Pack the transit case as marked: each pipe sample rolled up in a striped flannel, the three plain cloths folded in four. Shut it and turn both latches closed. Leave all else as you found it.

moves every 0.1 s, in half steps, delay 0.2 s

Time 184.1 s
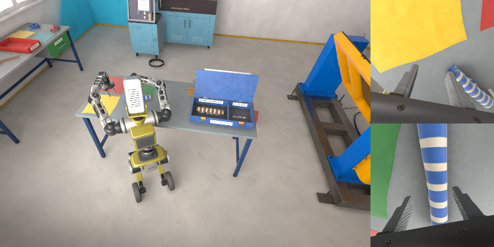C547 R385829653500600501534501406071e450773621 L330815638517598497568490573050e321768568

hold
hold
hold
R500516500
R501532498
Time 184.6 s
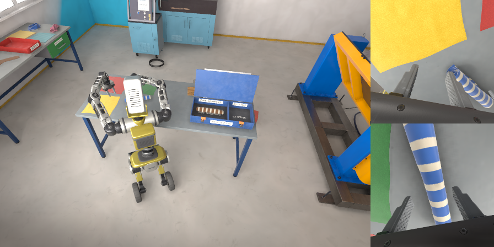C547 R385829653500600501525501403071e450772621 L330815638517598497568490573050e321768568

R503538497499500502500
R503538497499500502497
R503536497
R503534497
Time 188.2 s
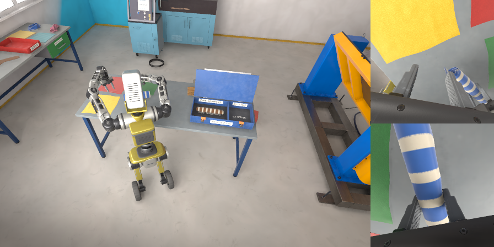C547 R386825652500600500525500403037e451762623 L330799638517598497568490573050e322753568

R500460500e500460500 L500462500e500460500
R500468500e499464502 L501468498e496462499
R500482500e499476502 L501482498e496474499
Le497492500
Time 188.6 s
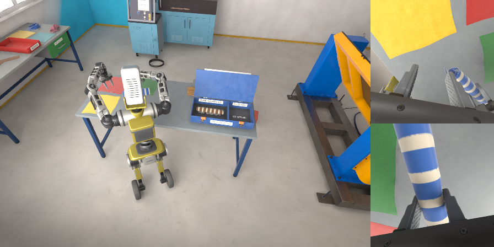C547 R386817652500600500525500403037e451753623 L331791638517598497568490573050e322744568

hold
hold
hold
hold
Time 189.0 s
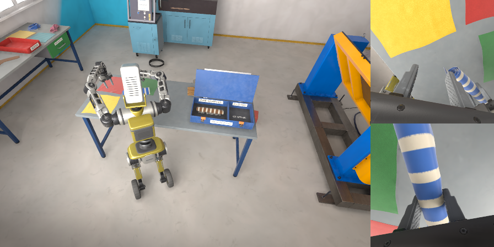C547 R386817652500600500525500403037e451752623 L331791638518598497568490573050e321743567

R535492496500502500500
R572488493500506500500
R586486491500506500500
R583488489498506499500
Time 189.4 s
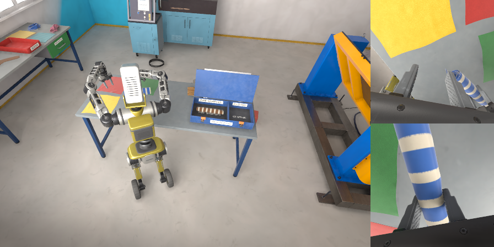C547 R393815651500600500523500403037e460750624 L330790638518598497568490573050e321743567

R581490487498506499500
R584490487500506500500
R583490486500506500500
R581492485498508499500
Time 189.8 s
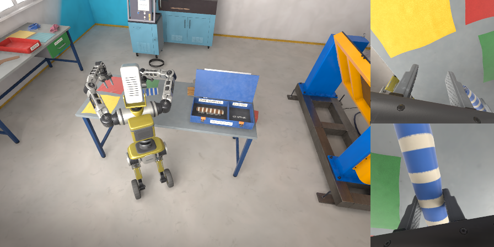C547 R412813649500600500519500402037e478748622 L331790638518598497568490573050e321743567

R582492483498508499500
R584492482500508500500
R581494482500508500500
R579494481498506499500e568506463
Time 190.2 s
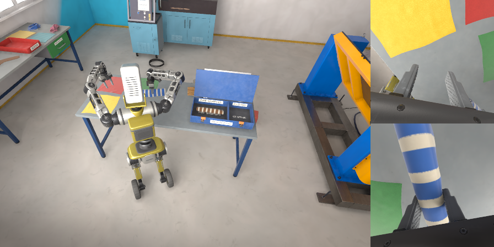C547 R430812645499600500513500401037e496749616 L331790638518598497568490573050e321743567

R582494480498506499500
R581494479500508500500
R582496478500508500500
R581494479501508498500
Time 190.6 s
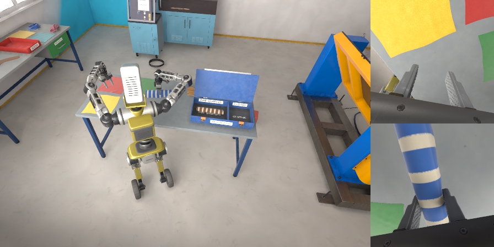C547 R448811641499600500507500400037e512752607 L331790638518598497568490573050e321743567

R580494476500508497500
R579496475498508499500
R577496474500506500500
R579496472500506500500
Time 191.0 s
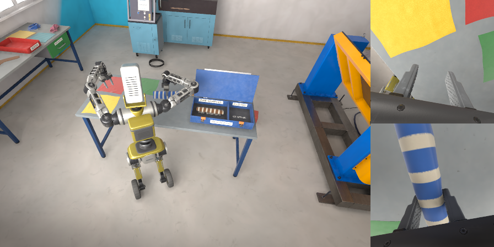C547 R466810636500600500501500400037e525762594 L331790638518598497568490573050e321743567

R577496471498506499500
R578498469498506499500
R577498468
R577498468500504500500
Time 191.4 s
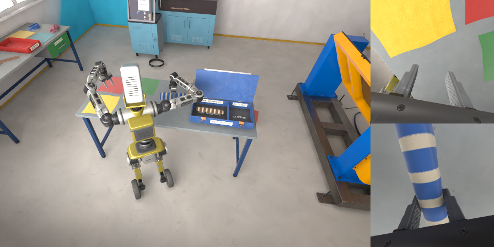C547 R484810629499600500497500400037e534774581 L331790638518598497568490573050e321743567

R575496470500506500500
R577496468e510530438
R577498468500504497500e511512434
R578498466500506497500e509506434
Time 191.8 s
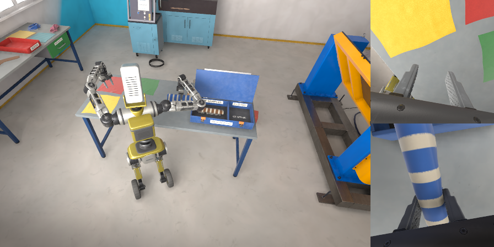C547 R501810622499600500494500400037e537785567 L331790638518598497568490573050e321743567

R577498468498506499500e506502437
R577498468500504500500e502498442
R577498468500504500500e501492443
R577500468e500484445
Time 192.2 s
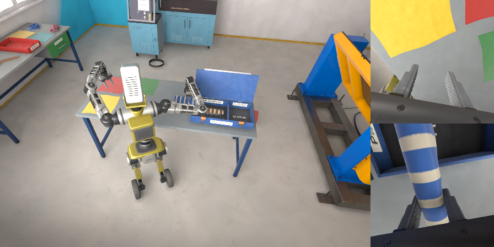C547 R518810615499600500490500401037e538785552 L331790638518598497568490573050e321743567

R575500470e499472442
R575500470501502498500e497466448
R577500468e496460452
R577502468500502500500e495458459
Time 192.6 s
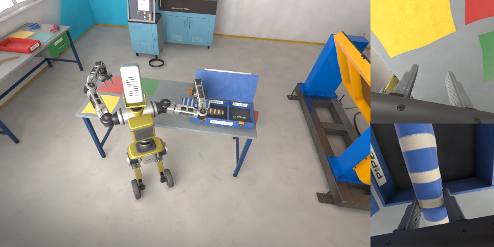C547 R535810608499600500488500401037e538780540 L331790638517598497568490573050e321743567

R577502468500504500500e494456466
R577502468e492456472
R578504466
R573502470500502497500
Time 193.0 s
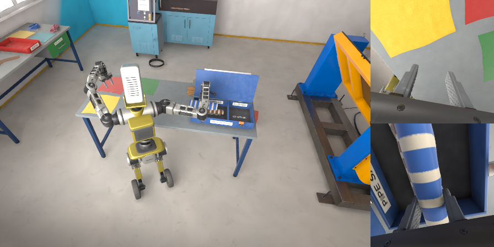C547 R552811600499600500486500401037e536770532 L331790638517598497568490573050e321743567

R544500482
hold
hold
hold
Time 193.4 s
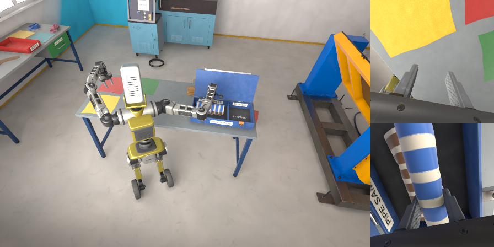C547 R563811596500600500486500401037e536769531 L331790638517598497568490573050e321743567

hold
hold
hold
hold
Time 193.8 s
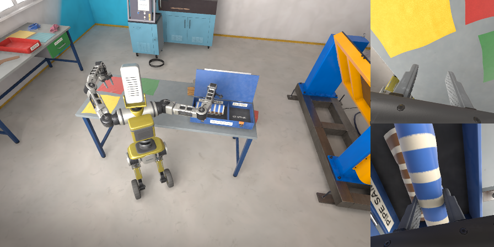C547 R562811596500600500486500401037e536769531 L331790638517598497568490573050e321743567

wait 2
R498512499
R498526499
R498532499
R498530499
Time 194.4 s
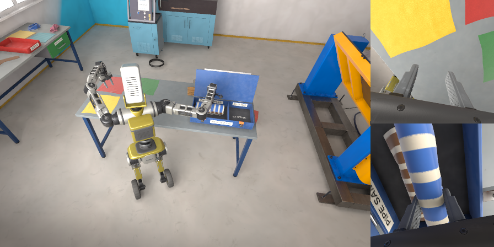C547 R562814596500600500486500401037e536770530 L331790638517598497568490573050e321743567

R498530499
R498530499
R498530499e500516497 Le499500502
R498530499
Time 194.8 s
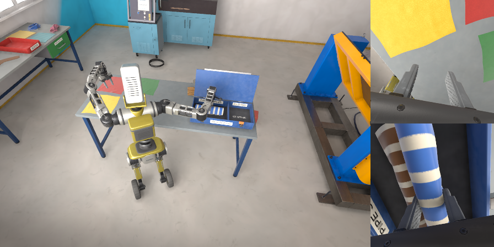C547 R562821596500600500486500401037e535771529 L331790638517598497568490573050e321743567

R498532499
R501532498
R500530497
R498526496
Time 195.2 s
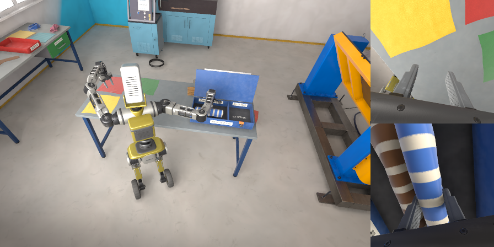C547 R562828596500600500486500401037e535774529 L331790638517598497568490573050e321743567

R498524487
R497522479
R496518473502500501500
R495512472
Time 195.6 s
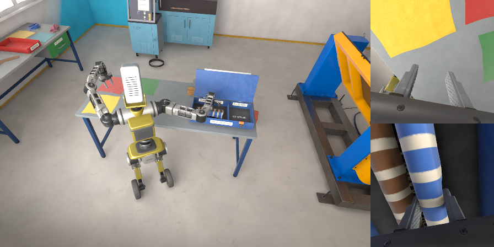C547 R562835594500600500486500401037e534775526 L331790638517598497568490573050e321743567

R497506485e495506488
R500500494e498506496
Re500502500
hold
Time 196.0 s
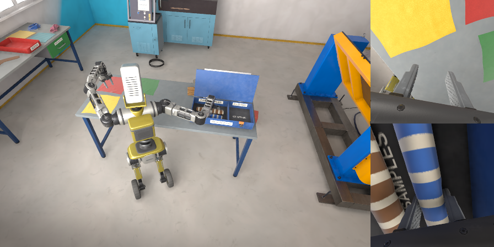C547 R561837590500600500486500401037e533776523 L330790638517598497568490573050e321744567

hold
R500502500
R498504499
R500504497
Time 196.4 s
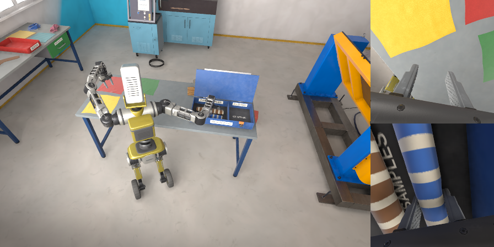C547 R561837589500600500486500401037e533776523 L331790638517598497568490573050e321743567

R500504497
R500506497
R500506497
R500498500
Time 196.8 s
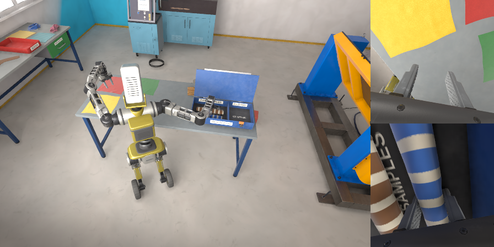C547 R561838589500600501486501401037e533776523 L331790638517598497568490573050e321743567

hold
hold
hold
hold
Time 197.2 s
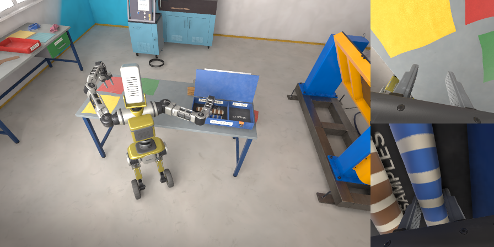C547 R561838589500600500486500401037e533776523 L331790638517598497568490573050e321743567

hold
R500500500498500499510
R500500500498500499509
R498500499500500500511
hold
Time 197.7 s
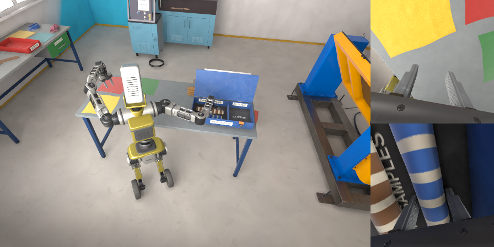C547 R561838589500600500486500401046e533776523 L331790638517598497568490573050e321743567

R500500500
hold
hold
hold
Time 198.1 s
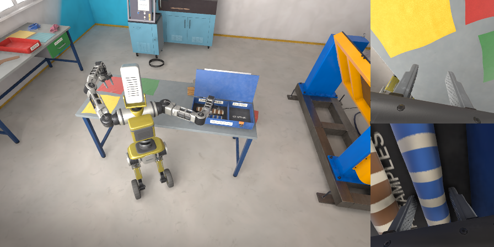C547 R561838589500600500485500401058e533776523 L331790638517598497568490573050e321743567

R500476500
R502450501
R501442498
R500444500e502486501
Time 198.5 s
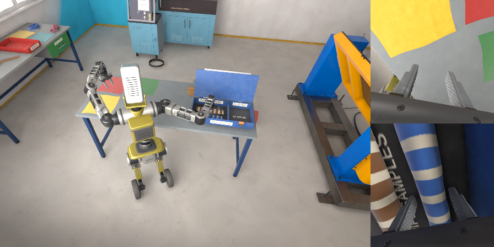C547 R561833589500600500485500401058e533774523 L331790638517598497568490573050e321743568

R499446504e502490504 Le502498501
R496448507500498500500
R490450512499496502500
R482452521499494502500
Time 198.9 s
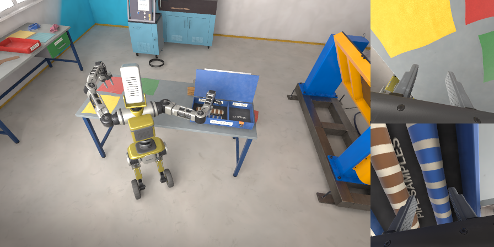C547 R561821590500600500486500401058e533771523 L330790638517598497568490573050e321743567

R478454529500494500500
R477456527500496500500
R486474517
R495492506
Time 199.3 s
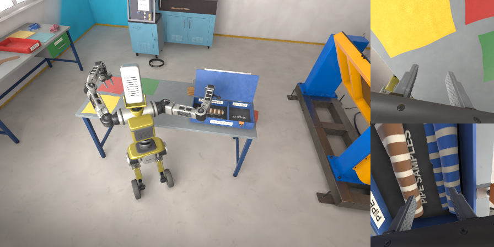C547 R556810595500600500490500401058e535767527 L331790638517598497568490573050e321743567

Re502508504
hold
hold
hold
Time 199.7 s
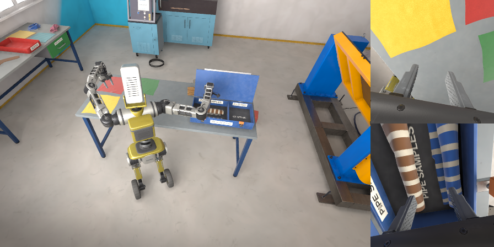C547 R555809596500600500490500400058e535767528 L330790638517598497568490573050e321744567

hold
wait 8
R513506485500486500495
R523510470500474500500
R525514464500472500495
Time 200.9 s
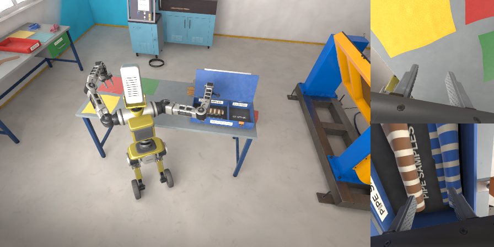C547 R556809596500600500492500400057e535767527 L331790638517598497568490573050e321743567

R523516467501472498500
R520518470501470498495
R516520472500470500500
R512522473500472500495
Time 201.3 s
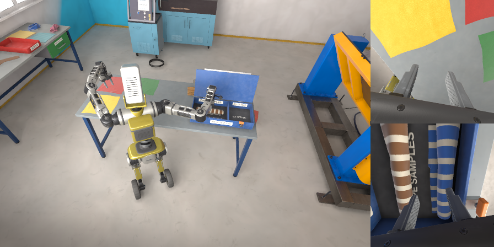C547 R561813588500600500514500401043e532769522 L331790638517598497568490573050e321743567

R507524477500472500500e493516484
R504526477500472500495
R501528477500472500500
R497532479500474500495
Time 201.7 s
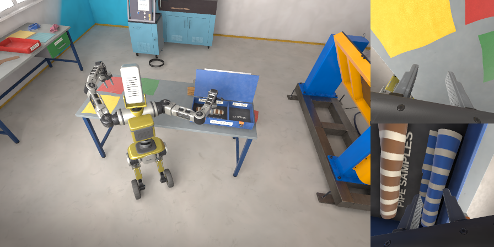C547 R563818582500600500535500406033e531771518 L331790638517598497568490573050e321743567

R497534482500476500500
R499536489500482500495
R498536496500490500500
R498522499500496500500
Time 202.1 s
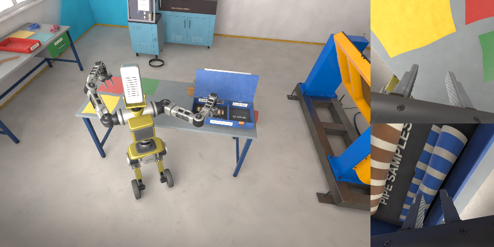C547 R563825578500600500553500415023e529774514 L331790638517598497568490573050e321743567

R500506500500498500500
hold
hold
R500506500
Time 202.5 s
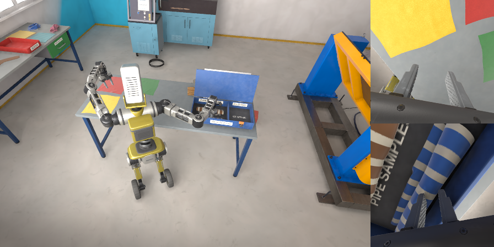C547 R563829578500600500556500417023e529774514 L330790638517598497568490573050e321743567

R500508500e498514499
R500512500500502500500e498514499
R500514500e500504500
R500516500e500502500
Re498510499
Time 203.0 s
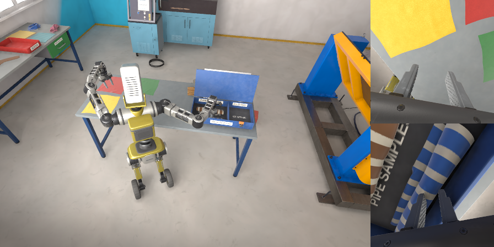C547 R563829578501600500555499417023e529775515 L330790638518598497568490573050e321743567

hold
hold
R500514500
R500510500
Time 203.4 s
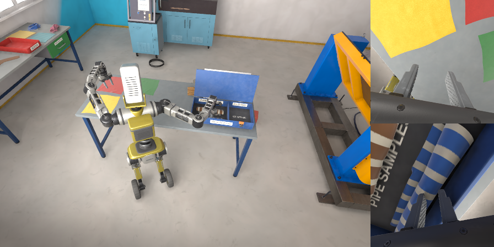C547 R563829578501600499555498417023e529775515 L330790638518598497568490573050e321743567

R500508500
R500506500
R500506503
R500504506
R502504510
R503504515
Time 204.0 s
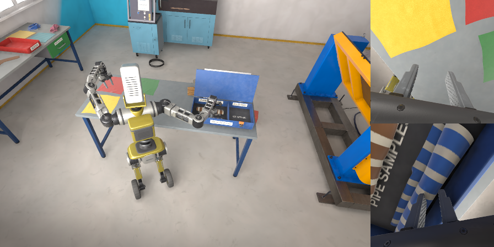C547 R563829578500600499555499417024e529775515 L330790638518598497568490573050e321743567

R503502515
R501500511
R501502511
R502504513
